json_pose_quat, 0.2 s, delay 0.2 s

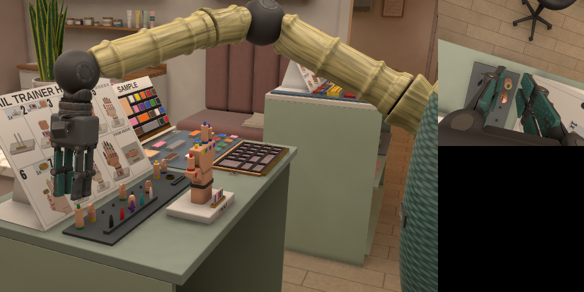R 847 102 105, 2 18 -98, 99 -17 -1, 30. Camera 367 899 481, 21 -93 -30, -97 -23 2
{"arm": {"position": [0.847, 0.102, 0.105], "rotation": [0.061, -0.762, -0.641, -0.064], "gripper": 0.030}}

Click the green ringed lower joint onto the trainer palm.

{"arm": {"position": [0.848, 0.102, 0.094], "rotation": [0.058, -0.763, -0.640, -0.069]}}
